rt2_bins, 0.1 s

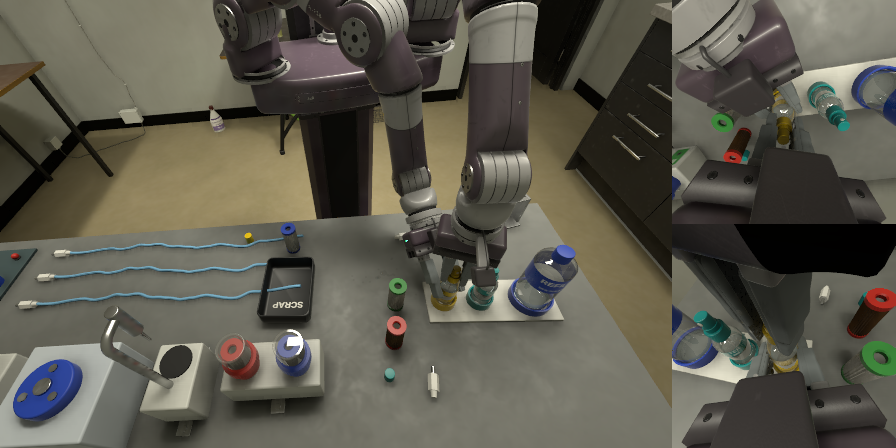R 535 86 55, 83 8 -55, 11 -99 1, 33. L 538 87 109, 1 -1 -100, 51 86 -1, 21. Base. Camera 793 -141 596, -66 7 -75, 19 98 -7

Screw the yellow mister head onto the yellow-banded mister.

0 128 128 128 128 128 128 191 128 128 128 128 128 128 255 128 128 128
